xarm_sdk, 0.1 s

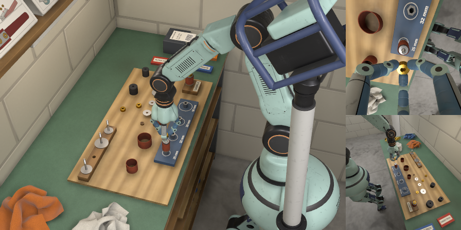R 371 -18 151, -1 0 -100, -95 31 1, 18, tips 0 -18 145, 15 8 145, -15 9 145. Base. Camera 47 1005 1268, 20 -69 -69, -96 -28 0
arm.set_servo_cartesian([371.2, -18.2, 150.5, 179.6, -0.1, -107.8])
arm.set_gripper_position(108)
arm.move_thumb(0.0, -17.5, 145.3)
arm.move_index(14.7, 7.8, 145.0)
arm.move_middle(-14.7, 8.5, 145.4)
base.move(0.0, 0.0, 0.0)

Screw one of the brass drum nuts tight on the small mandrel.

arm.set_servo_cartesian([372.5, -26.2, 145.5, 179.5, -0.1, -107.8])
arm.set_gripper_position(19)
arm.move_thumb(0.0, -4.6, 138.7)
arm.move_index(-1.4, -1.4, 135.6)
arm.move_middle(1.6, -2.0, 135.4)
